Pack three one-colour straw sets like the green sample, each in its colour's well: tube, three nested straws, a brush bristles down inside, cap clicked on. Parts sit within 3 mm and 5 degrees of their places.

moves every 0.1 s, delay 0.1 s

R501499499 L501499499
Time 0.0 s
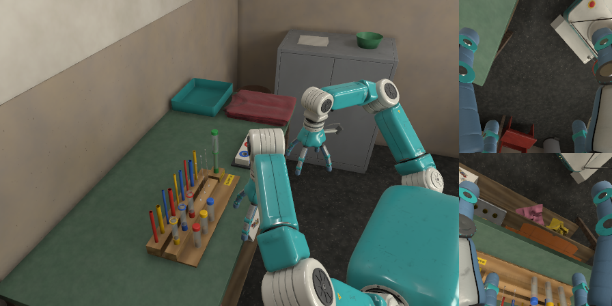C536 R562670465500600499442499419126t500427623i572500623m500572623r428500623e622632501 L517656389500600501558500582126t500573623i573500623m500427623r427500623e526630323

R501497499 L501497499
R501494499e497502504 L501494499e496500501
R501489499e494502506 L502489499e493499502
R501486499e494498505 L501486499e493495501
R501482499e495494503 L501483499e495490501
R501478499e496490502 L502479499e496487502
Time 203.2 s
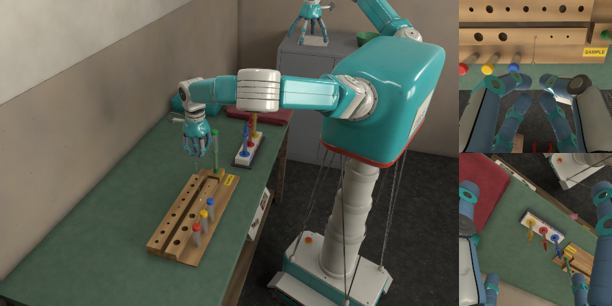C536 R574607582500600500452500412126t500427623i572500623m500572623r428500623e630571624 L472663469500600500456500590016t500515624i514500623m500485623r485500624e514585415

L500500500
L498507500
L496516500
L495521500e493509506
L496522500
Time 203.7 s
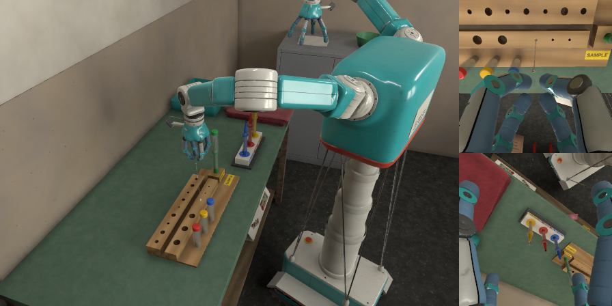C536 R575607582500600500452500412126t500427623i572500623m500572623r428500623e630571624 L471668469500600500456500590016t500515624i514500623m500485623r485500624e513585417

L498519500
L500515500
L501509499
hold
hold
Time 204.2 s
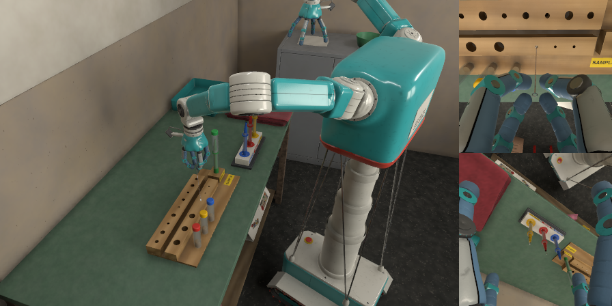C536 R575607582500600500452500412126t500427623i572500623m500572623r428500623e630572624 L470677469500600500456500590016t500515624i514500623m500485623r485500624e510589419

hold
Lt500494499i495500500m500504500r506500499
hold
Lt500494499m500504500
Lt500495500i495500500m500505500r505500500
Lt500496500i495500500r504500500
Lt500496500i495500500m500505500r505500500
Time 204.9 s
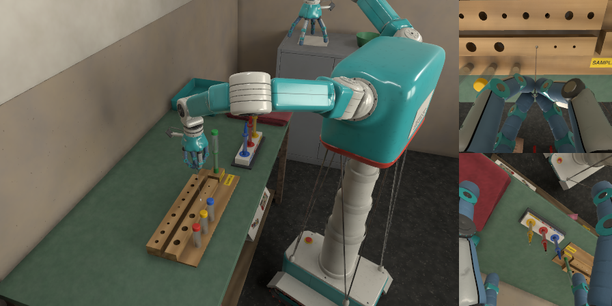C536 R575607582500600500452500412126t500427623i572500623m500572623r428500623e630572624 L470677469500600500456500590005t500508623i510500623m500489623r491500623e510589419

Lt500495500i494500500m500505500r506500500
Li495500499m500506499
Lt500497499i496500498m500504498r505500498
Lt500498498i496500498
Lm500503498
hold
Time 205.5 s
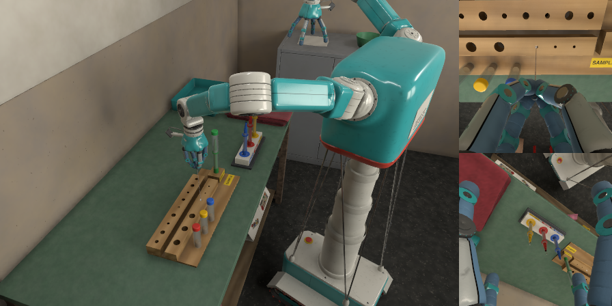C536 R575607582500600500452500412126t500427623i572500623m500572623r428500623e630572624 L470677469500600500456500590000t500505624i505500624m500493624r494500624e510589419

hold
L504490500
L507481500
L507473500
L507468502
L515463508
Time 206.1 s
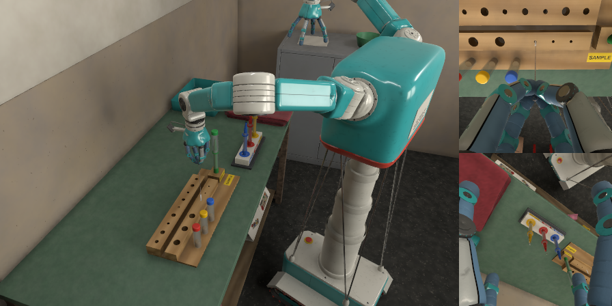C536 R575607582500600500452500412126t500427623i572500623m500572623r428500623e630572624 L471672469500600500456500590000t500505623i505500624m500493624r494500624e512587417

L524461515
L532464521
L536468525
L534470529e499487510
L531471532e496484517
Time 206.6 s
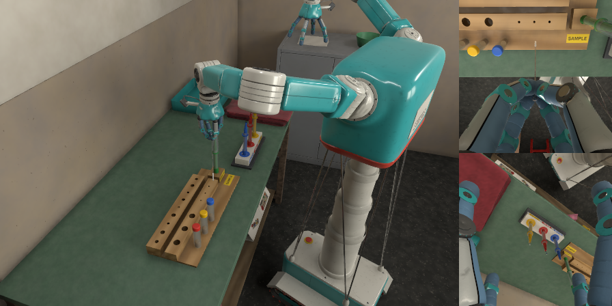C536 R575607582500600500452500412126t500427623i572500623m500572623r428500623e630572624 L485652478500600500456500590000t500505623i505500624m500493624r494500624e515584414

L529471535e494483522
L527471537e494482527
L524471538
L523471539
L522473540
